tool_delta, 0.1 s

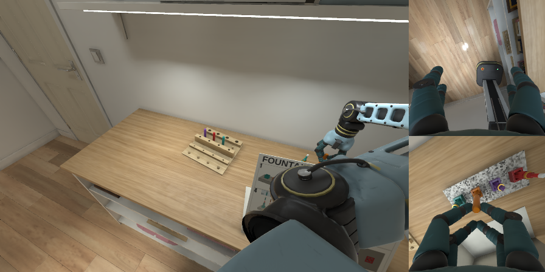R 491 490 421, 0 100 0, 70 0 -72, 9, tips 18 -13 130, 19 12 131, -19 6 130, -19 -6 130. L -477 293 81, 0 100 0, 70 0 72, 112, tips 19 66 131, 19 -66 131, -19 -66 131, -19 66 131. Base. Head -46 41. Camera 633, 0 66 75, 100 0 0

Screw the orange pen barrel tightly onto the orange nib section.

R502490500500500562491t500509497i500486494m500490495r500511495 L500500500500500500500 B500500500 E500500
